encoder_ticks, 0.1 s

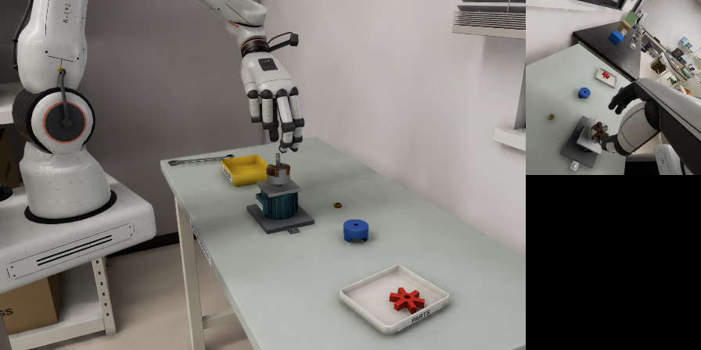R joints -2 10 114 -64 89 101, 500 -125 1000, 0 -3 -100, -32 -95 3, 66, tips 22 23 177, 34 110 178, 9 110 178, -14 57 93, -31 55 84. Torso joints 526. Camera -153 -892 1314, 57 73 -37, 78 -62 -4
2026,2164,3348,1325,3058,3201,66,22,23,177,34,110,178,9,110,178,-14,57,93,-31,55,84,526

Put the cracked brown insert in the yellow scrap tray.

2019,2177,3356,1336,3044,3215,66,21,23,177,34,110,178,9,111,178,-14,57,94,-30,56,84,526
